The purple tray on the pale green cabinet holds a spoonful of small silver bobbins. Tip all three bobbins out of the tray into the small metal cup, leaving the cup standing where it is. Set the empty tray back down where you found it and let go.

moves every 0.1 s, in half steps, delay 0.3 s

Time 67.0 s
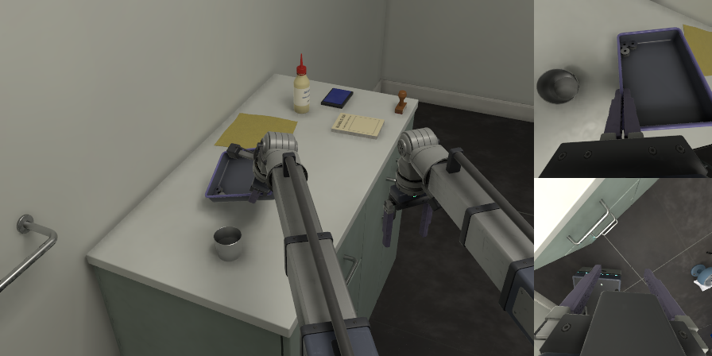C536 R569714480500600500595500532080e574652456 L485705511474585546528461587002e504652457

L517460480533478494500
L519456474533480494500
L520452468535482496500
L520448466535482496500
L525446461537482497500
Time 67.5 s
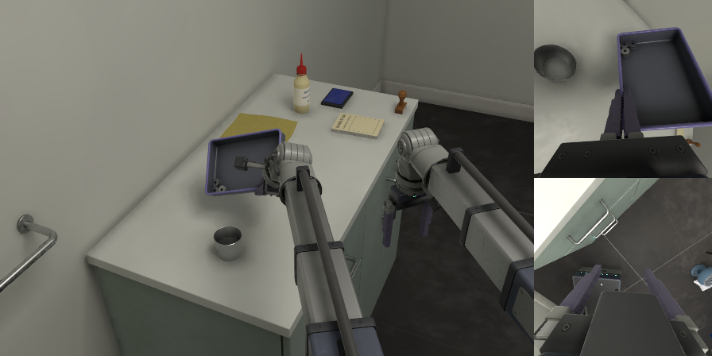C536 R569714480500600500595500532080e574652456 L489697509469573561505437578002e510652445

L526448457535484494500
L526452455533486492500
L526454455534484488500
L523456461532484486500
L520460466530486484500
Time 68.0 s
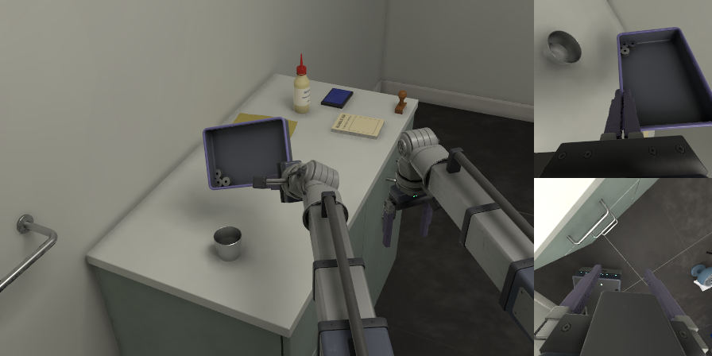C536 R569714480500600500595500532080e574652456 L494686500461555574492418557002e520652427

R500498500 L513470475527486481500
L508478485523488479500
L503484494516490484500
L499488496511494491500
hold
